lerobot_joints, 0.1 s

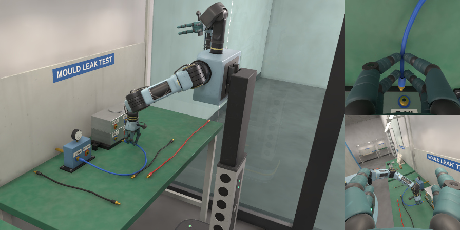R joints 38 38 34 130 -57 91 -77, 306 -208 670, 26 96 -7, 93 -27 -23, 112, tips 19 -66 131, 19 66 131, -19 66 131, -19 -66 131. L joints 60 37 -95 89 65 -67 -32, 441 153 61, 0 0 -100, 2 100 0, 3, tips 18 9 133, 19 -10 132, -19 -11 133, -19 10 133. Torso joints 902. Base. Camera -483 1637 948, 39 -84 -38, -90 -44 7
{"right_j1.pos": 38.1, "right_j2.pos": 37.5, "right_j3.pos": 33.5, "right_j4.pos": 130.0, "right_j5.pos": -56.8, "right_j6.pos": 90.5, "right_j7.pos": -77.3, "right_grip.pos": 100, "right_thumb_x.pos": 18.6, "right_thumb_y.pos": -65.9, "right_thumb_z.pos": 131.2, "right_index_x.pos": 18.6, "right_index_y.pos": 65.7, "right_index_z.pos": 131.2, "right_middle_x.pos": -18.6, "right_middle_y.pos": 65.7, "right_middle_z.pos": 131.2, "right_ring_x.pos": -18.6, "right_ring_y.pos": -65.7, "right_ring_z.pos": 131.2, "left_j1.pos": 59.7, "left_j2.pos": 36.5, "left_j3.pos": -94.9, "left_j4.pos": 88.9, "left_j5.pos": 64.6, "left_j6.pos": -67.5, "left_j7.pos": -32.4, "left_grip.pos": 2, "left_thumb_x.pos": 18.4, "left_thumb_y.pos": 9.0, "left_thumb_z.pos": 132.5, "left_index_x.pos": 18.6, "left_index_y.pos": -9.9, "left_index_z.pos": 132.3, "left_middle_x.pos": -18.6, "left_middle_y.pos": -10.8, "left_middle_z.pos": 132.6, "left_ring_x.pos": -18.6, "left_ring_y.pos": 9.7, "left_ring_z.pos": 132.5, "t1.pos": 902.3, "forward.pos": 0.0, "left.pos": 0.0, "turn_left.pos": 0.0}

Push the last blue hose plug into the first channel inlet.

{"right_j1.pos": 38.1, "right_j2.pos": 37.5, "right_j3.pos": 33.6, "right_j4.pos": 130.0, "right_j5.pos": -56.8, "right_j6.pos": 90.5, "right_j7.pos": -77.3, "right_grip.pos": 100, "right_thumb_x.pos": 18.6, "right_thumb_y.pos": -65.8, "right_thumb_z.pos": 131.2, "right_index_x.pos": 18.6, "right_index_y.pos": 65.7, "right_index_z.pos": 131.2, "right_middle_x.pos": -18.6, "right_middle_y.pos": 65.7, "right_middle_z.pos": 131.2, "right_ring_x.pos": -18.6, "right_ring_y.pos": -65.7, "right_ring_z.pos": 131.2, "left_j1.pos": 59.6, "left_j2.pos": 35.8, "left_j3.pos": -94.6, "left_j4.pos": 87.0, "left_j5.pos": 64.9, "left_j6.pos": -67.1, "left_j7.pos": -33.0, "left_grip.pos": 0, "left_thumb_x.pos": 18.5, "left_thumb_y.pos": -28.1, "left_thumb_z.pos": 104.1, "left_index_x.pos": 18.6, "left_index_y.pos": 38.6, "left_index_z.pos": 86.6, "left_middle_x.pos": -18.6, "left_middle_y.pos": 38.0, "left_middle_z.pos": 87.1, "left_ring_x.pos": -18.6, "left_ring_y.pos": -38.0, "left_ring_z.pos": 86.6, "t1.pos": 902.3, "forward.pos": 0.0, "left.pos": 0.0, "turn_left.pos": 0.0}
